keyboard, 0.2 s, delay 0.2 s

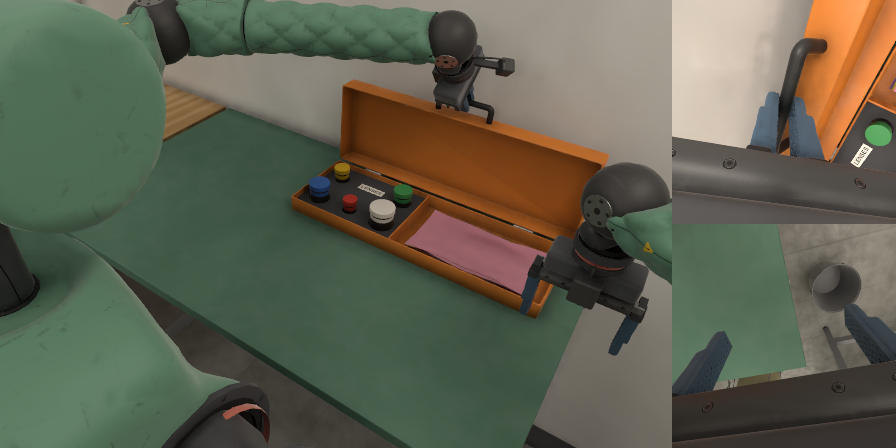R 327 554 473, 0 100 0, 82 0 -57, 110. L 262 458 956, 36 77 53, -44 64 -63, 12. Camera 714, 1 63 78, 100 -1 0

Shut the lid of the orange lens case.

L> a1 s1 x4
